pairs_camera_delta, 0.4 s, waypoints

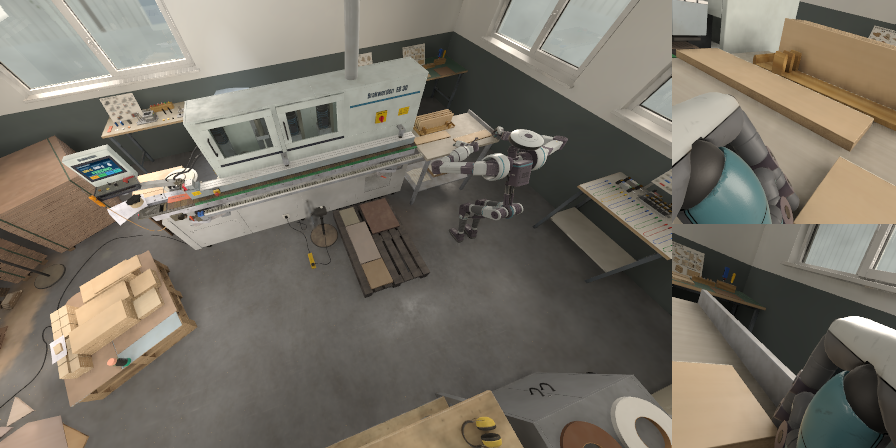R 1850 -1059 2648, -3 4 100, 31 -95 5, 0, tips 29 54 100, 26 59 153, 9 55 93. L 1398 -912 2581, 21 -21 96, 94 32 -13, 0, tips 29 -54 100, 26 -59 153, 9 -55 93. Base. Camera 2645, -4 -54 -84

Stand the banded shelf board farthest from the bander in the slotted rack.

R: position x=-21 y=+9 z=-3 rotation rx=-5.4 ry=-11.7 rz=+7.9 thumb thumb_x=+0 thumb_y=+1 thumb_z=+0 index index_x=+0 index_y=+1 index_z=+0 middle middle_x=+0 middle_y=+0 middle_z=+0 | L: position x=-9 y=+4 z=-1 rotation rx=-0.1 ry=+0.0 rz=+0.0 thumb thumb_x=+0 thumb_y=-1 thumb_z=-1 index index_x=-1 index_y=-2 index_z=+1 | base forward=+0 left=+0 turn_left=+0.0
